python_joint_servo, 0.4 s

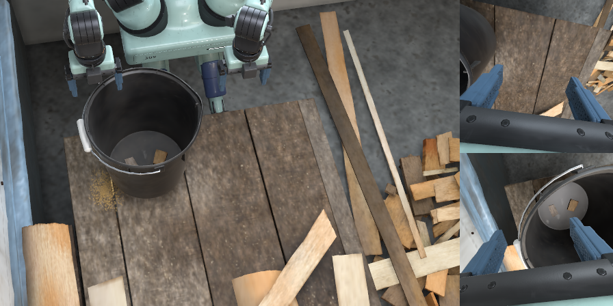R joints -6 2 0 73 -21 96 1, 320 -287 1085, 0 0 -100, 0 100 0, 94. L joints -35 21 -2 65 -22 96 30, 358 60 1072, 0 0 -100, 0 100 0, 94. Torso joints 238. Camera 1239 -272 2489, -43 16 -89, 22 97 7
right.servo_j([-0.104, 0.038, 0.007, 1.280, -0.365, 1.674, 0.015])
right.gripper.move(0.094)
left.servo_j([-0.615, 0.359, -0.031, 1.141, -0.377, 1.681, 0.521])
left.gripper.move(0.094)
torso.move(0.238)

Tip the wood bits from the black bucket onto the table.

right.servo_j([-0.071, 0.067, -0.015, 1.205, -0.328, 1.648, -0.065])
left.servo_j([-0.579, 0.318, -0.042, 1.174, -0.376, 1.671, 0.474])
